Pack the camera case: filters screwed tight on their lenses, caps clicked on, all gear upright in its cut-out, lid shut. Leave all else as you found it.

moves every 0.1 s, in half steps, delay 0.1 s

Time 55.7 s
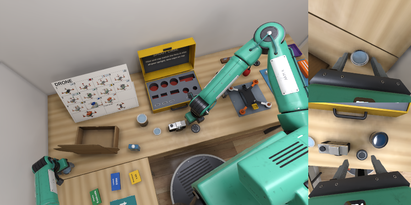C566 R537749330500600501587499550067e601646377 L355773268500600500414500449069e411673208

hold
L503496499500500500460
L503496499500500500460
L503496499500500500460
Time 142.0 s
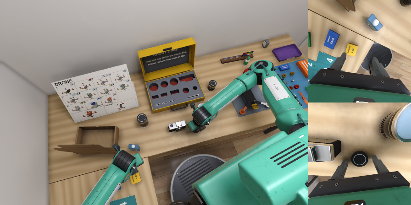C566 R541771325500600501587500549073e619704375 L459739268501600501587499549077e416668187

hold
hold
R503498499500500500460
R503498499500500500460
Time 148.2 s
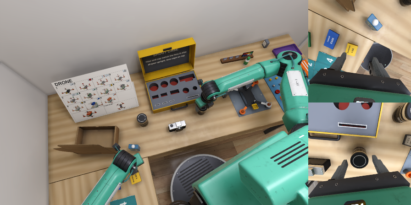C566 R552756353500600501587499549073e642690377 L459739268501600501587499549077e416667187

R503514499
R503506499
hold
hold
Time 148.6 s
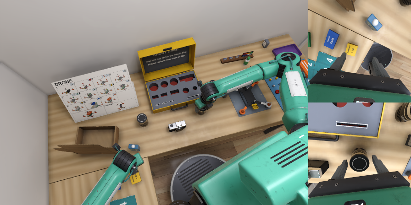C566 R552759353500600501587499549073e641692377 L459739268501600501587499549077e416667187

R500500500500500500460
R500500500500500500460
R503500499500500500460
R503498499500500500490
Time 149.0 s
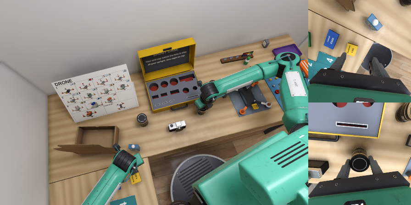C566 R552759353500600501587499549052e641692377 L459739268501600501587499549077e416667187

R503498499500500500490
R503498499500500500490
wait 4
R501480498
R501458498
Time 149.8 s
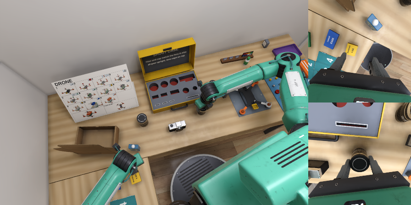C566 R552759353500600501587499549052e641692377 L459739268501600501587499549077e416667187

R499430502
R495414506
R475422530
R453444557
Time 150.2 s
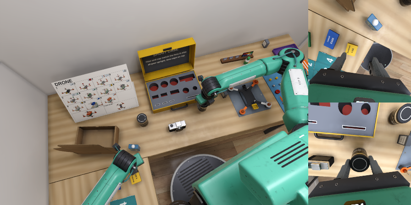C566 R551745354500600501587499549052e641687378 L459739268500600501587499549077e416667187

R435468580
R426482589
R424488590
R424488590
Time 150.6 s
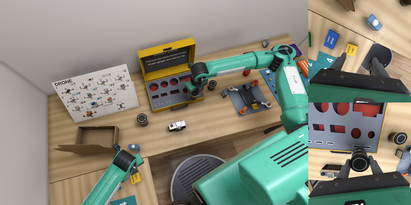C566 R537739371501600500587499549052e631683380 L459739269501600500587499549077e416667187

R425490591
R427490591
R429492588
R436498578
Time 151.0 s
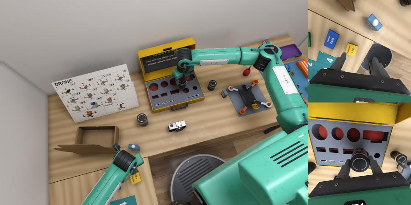C566 R521737390501600500587499549052e616682381 L459739268500600501587499549077e416667187

R456512554
R476524531
R494530513
R501528503502500501500
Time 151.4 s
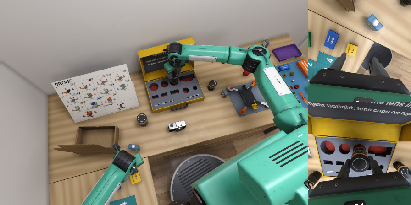C566 R512741400501600501587499549052e604682380 L459739268501600501587499549077e416668187

R503516499
hold
hold
hold
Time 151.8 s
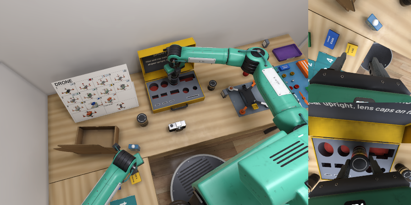C566 R512744400500600501587499549052e603684379 L459739268501600501587499549077e416667187

R504506500
R504514500
R504522500
R503524499
R503534499
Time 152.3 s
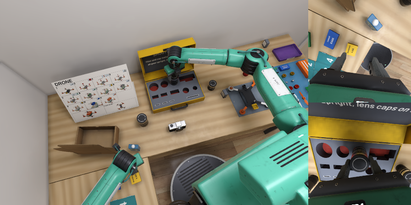C566 R512747400500600501587499549052e603686379 L459739268501600501587499549077e416668187

R503542499
R503536499
R503520499
R503506499
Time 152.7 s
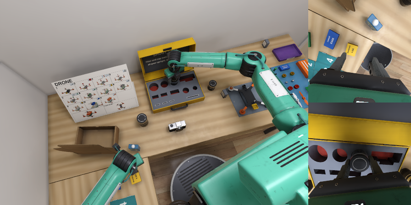C566 R512756400500600501587499549052e603690378 L459739268501600501587499549077e416668187

hold
hold
R503498499500500500510
R503498499500500500508
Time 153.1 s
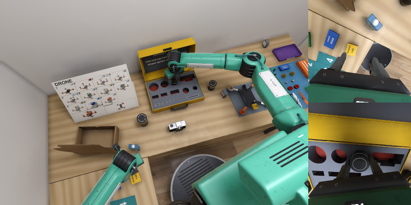C566 R512757400500600501587499549052e602690378 L459739268501600501587499549077e416668187

hold
hold
R503496499
R503484499
R503468499
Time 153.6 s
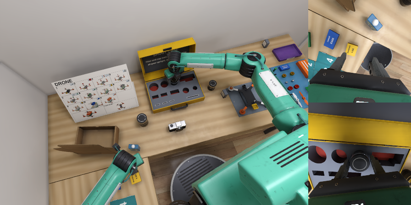C566 R512757400501600501587499549060e602690378 L459739268501600501587499549077e416667187

R510454498
R526448497500500500506
R563456493
R597470487499500502500
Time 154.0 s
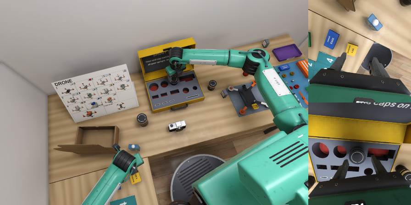C566 R515748400500600502587499549066e605686379 L459739268501600501587499549077e416667187

R620482486
R627492485
R627500485e616492489
R627504485e615490482
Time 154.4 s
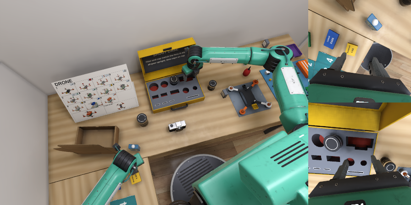C566 R540745397499600502587500549066e629684380 L459739268501600501587499549077e416667187

R625508485
R621514485
R604526488498500499500
R579536489
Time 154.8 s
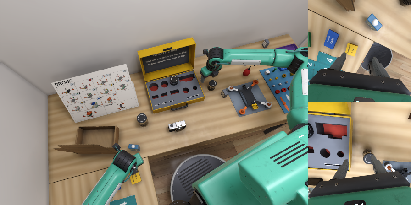C566 R565747395499600502587500549066e654682375 L459739268501600501587499549077e416668187

R543536494
R515532496
R501518498
hold
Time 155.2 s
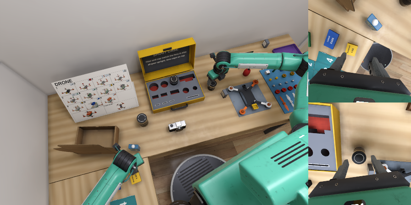C566 R573755394500600501587500549066e662684371 L459739268500600501587499549077e416668187

hold
hold
R501510498
R501524498
R501528498
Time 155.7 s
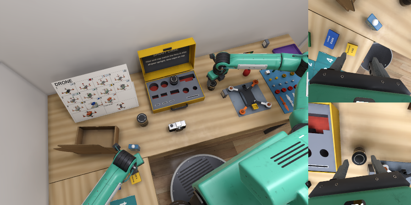C566 R573757394500600501587500549066e662685371 L459739268500600501587499549077e416668187

R501524498
R501518498
R501512498
hold
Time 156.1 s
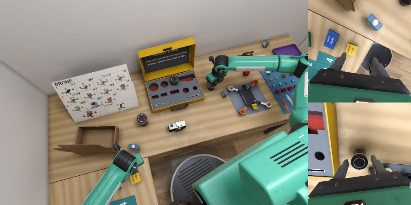C566 R572762394500600501587500549066e661687371 L459739268500600501587499549077e416668187

R501500498
R503498499500500500460
R503498499500500500460
R501498498500500500460
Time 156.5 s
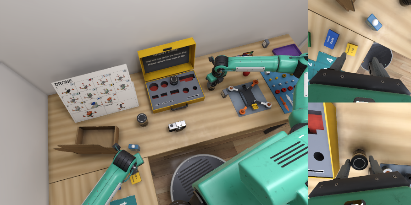C566 R573762394500600501587500549046e661688371 L459739268500600501587499549077e416668187

R501498498500500500490
R501498498500500500490
R501498498500500500490
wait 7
R498498499
hold
R501498498
hold
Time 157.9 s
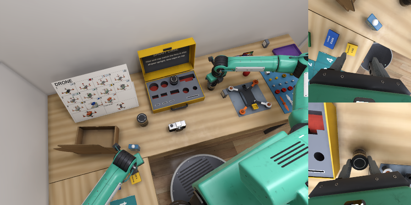C566 R572762394500600500587500549046e661688371 L459739268500600501587499549077e416668187

R501496498
R501478498
R500454500
R496424500502502501500
R483408498500504500500e489466510
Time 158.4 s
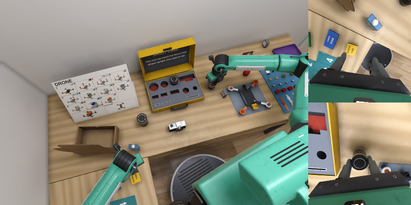C566 R572758394500600500587500549046e661686371 L459739269500600500587499549077e416668187

R446416501500514500500e450470525
R408438502500526500500
R383458504500540500500
R374466504500552500500
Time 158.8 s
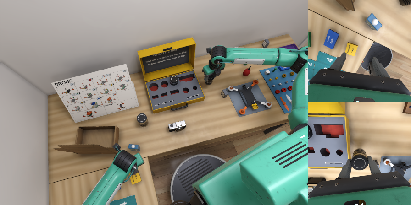C566 R562742394500600501592500540046e653681375 L460739268500600501587499549077e416668187

R372470503502560501500
R375472502502566501500
R377472503502566501500
R376472505502564501500
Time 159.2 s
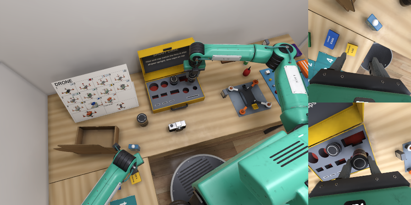C566 R535736395501600500600499499046e627681381 L459739268500600500587499549077e416668187

R373472506501558503500
R378476505501550503500
R394494503502534501500
R417520502502520501500
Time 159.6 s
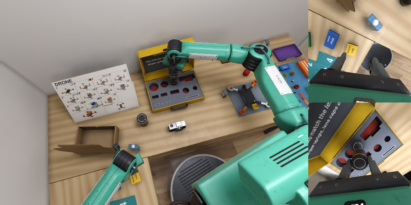C566 R508731396501600500591499458046e600679379 L459739268501600500587499549077e416668187

R454554503502510501500
R488576503
R505570503
R506546501
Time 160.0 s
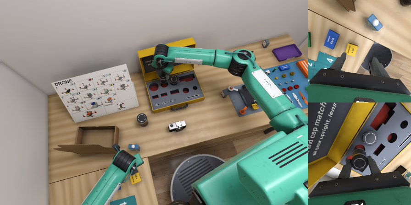C566 R496740396501600501586499449046e587683375 L459739268501600501587499549077e416668187

R503520499
hold
hold
hold
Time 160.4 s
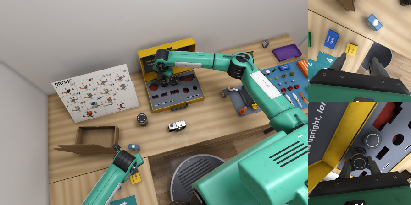C566 R496747396501600501586500449046e587686375 L459739268501600501587499549077e416668187

hold
hold
R504496500
R506496501
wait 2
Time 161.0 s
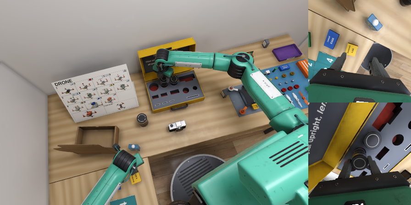C566 R496747397501600501586500449046e587686375 L459739268501600501587499549077e416668187

hold
R502500496499500502500
R503502495
R504508497
R503514499
